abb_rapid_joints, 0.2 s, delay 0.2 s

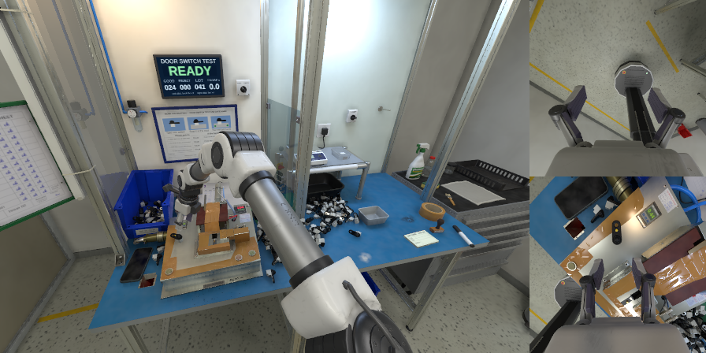R joints 121 25 67 -3 -35 -31, 710 -461 199, 32 6 -94, 17 -98 0, 47. L joints 147 0 98 0 -49 0, 564 247 328, 0 0 -100, 0 -100 0, 96. Torso joints 819. Camera 106 -78 758, 47 -74 -48, -84 -53 0
T_ROB_R: MoveAbsJ [120.7,25.3,67.3,-3.4,-34.7,-31.3], vmax, fine, tool0;
T_ROB_R: g_MoveTo 46.7;
T_ROB_L: MoveAbsJ [146.9,-0.1,97.6,-0.1,-49.1,0.1], vmax, fine, tool0;
T_ROB_L: g_MoveTo 96.0;
Set_torso [818.7];

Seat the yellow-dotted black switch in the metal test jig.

T_ROB_R: MoveAbsJ [110.5,22.2,55.5,7.2,-34.9,-38.5], vmax, fine, tool0;
T_ROB_R: g_MoveTo 46.0;
T_ROB_L: MoveAbsJ [147.1,0.0,97.8,0.0,-49.1,0.0], vmax, fine, tool0;
